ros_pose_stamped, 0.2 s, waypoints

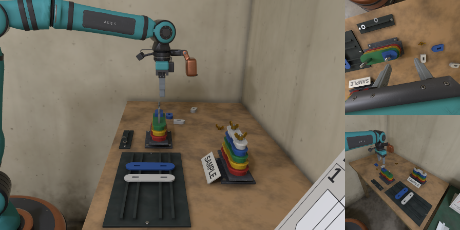R 613 327 169, 2 0 -100, -20 98 0, 62. Camera 830 -779 465, -15 93 -33, 99 17 3
pose: {position: {x: 0.6133, y: 0.3269, z: 0.1688}, orientation: {x: -0.102, y: 0.995, z: 0.000, w: 0.012}}
gripper: {position: 0.0615}

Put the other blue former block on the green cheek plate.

pose: {position: {x: 0.6138, y: 0.3963, z: 0.1408}, orientation: {x: -0.106, y: 0.994, z: 0.000, w: 0.008}}
